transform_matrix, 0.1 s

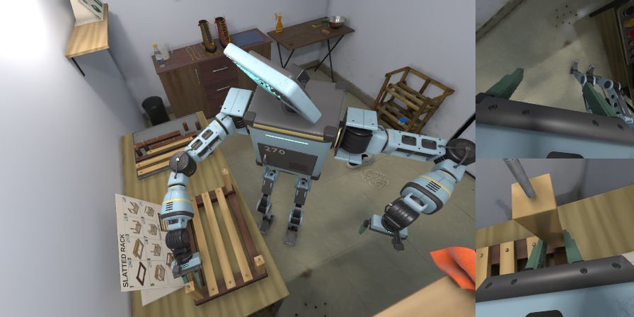R 697 -192 114, 54 47 -70, 66 -75 0, 31. L 258 435 135, 0 -1 -100, 0 -100 1, 110. Base. Camera 743 108 1084, -56 -31 -77, -38 92 -9
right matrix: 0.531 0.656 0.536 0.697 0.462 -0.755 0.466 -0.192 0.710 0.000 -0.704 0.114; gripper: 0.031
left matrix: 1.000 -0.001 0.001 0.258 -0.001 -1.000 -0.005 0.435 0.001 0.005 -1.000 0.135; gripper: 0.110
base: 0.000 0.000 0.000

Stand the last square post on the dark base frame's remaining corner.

right matrix: 0.563 0.661 0.495 0.692 0.488 -0.750 0.447 -0.192 0.667 -0.010 -0.745 0.090; gripper: 0.000
left matrix: 1.000 -0.001 0.000 0.261 -0.001 -1.000 -0.005 0.435 0.000 0.005 -1.000 0.135
